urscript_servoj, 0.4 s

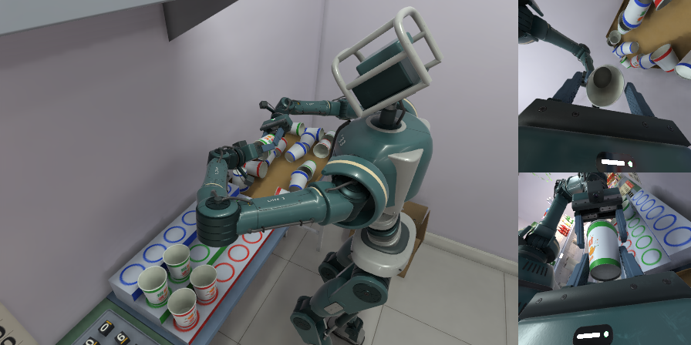R joints 61 47 -61 110 -45 52 -30, 391 -11 1119, -19 95 -24, 87 5 -50, 52. L joints 104 55 -111 114 -10 41 131, 388 43 1121, -14 -94 -30, 80 7 -59, 77. Torso joints 429. Base. Camera -64 815 1703, 41 -69 -60, -86 -51 -1
servoj([1.0704, 0.8181, -1.0624, 1.9207, -0.7908, 0.9022, -0.5243]) # right
rq_move(135) # right
servoj([1.8169, 0.9643, -1.9381, 1.9833, -0.1723, 0.7125, 2.2800]) # left
rq_move(76) # left
set_torso([0.429])
set_base([0.000, 0.000, 0.0000])

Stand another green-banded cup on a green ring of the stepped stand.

rq_move(139) # right
servoj([1.8136, 0.9587, -1.9374, 1.9835, -0.1719, 0.7060, 2.2787]) # left
rq_move(120) # left
